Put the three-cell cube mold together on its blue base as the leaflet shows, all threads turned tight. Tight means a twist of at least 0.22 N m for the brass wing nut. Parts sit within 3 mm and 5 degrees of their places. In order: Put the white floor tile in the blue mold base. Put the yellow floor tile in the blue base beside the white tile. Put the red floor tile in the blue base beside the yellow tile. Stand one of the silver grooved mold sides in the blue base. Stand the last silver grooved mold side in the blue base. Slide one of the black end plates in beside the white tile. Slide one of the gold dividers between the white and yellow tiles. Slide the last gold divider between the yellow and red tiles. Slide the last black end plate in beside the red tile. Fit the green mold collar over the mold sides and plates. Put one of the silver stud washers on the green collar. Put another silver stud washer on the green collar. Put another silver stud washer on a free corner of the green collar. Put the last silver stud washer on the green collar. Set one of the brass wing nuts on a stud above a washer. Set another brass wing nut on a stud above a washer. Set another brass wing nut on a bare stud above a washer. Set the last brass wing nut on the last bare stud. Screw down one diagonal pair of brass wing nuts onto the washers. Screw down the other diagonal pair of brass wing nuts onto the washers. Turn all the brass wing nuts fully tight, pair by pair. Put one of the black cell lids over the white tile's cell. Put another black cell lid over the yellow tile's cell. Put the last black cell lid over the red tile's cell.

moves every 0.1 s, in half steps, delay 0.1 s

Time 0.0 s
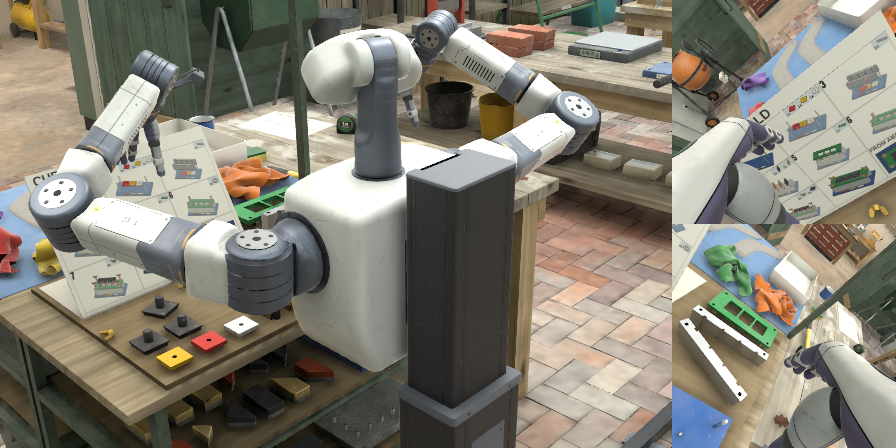C525 R520644701500600500431500573096t515488623i521606624m504606625r487607622l472604602e602637653 L395645640500600500569500427096t515512623i521394624m504394625r487393622l472396602e385632551

hold
R500498500 L500496500
R500488500e500488500 L500488500e500488500
R500476500e500476500 L500476500e500476500
R500464500e500464500 L500464500e500464500
R500456500e500454500 L500454500e500458500
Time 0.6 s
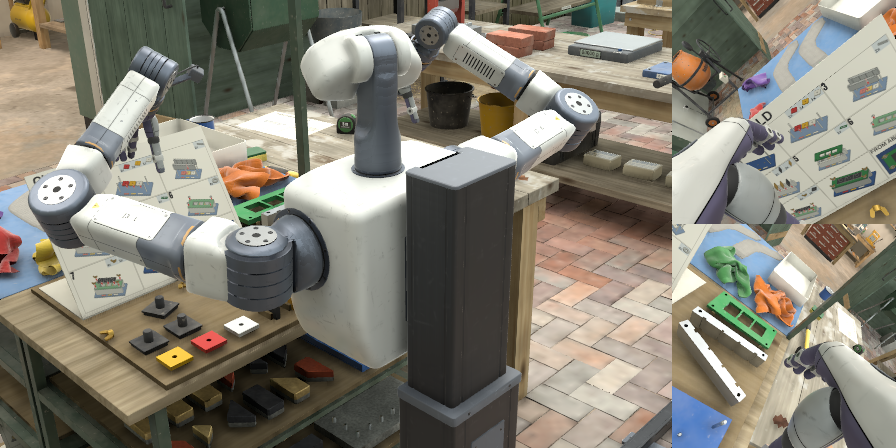C525 R520642701500600500431500573096t515488623i521606624m504606625r487607622l472604602e602634653 L394643640500600500569500427096t515512623i521394624m504394625r487393622l472396602e386630551

R500444500e500444498 L500444500e502448502
R500446500e500446498 L500448500e502452502
R500458500e500458500 L500458500e500460500
R500456500e500458500 L500458500e500458500
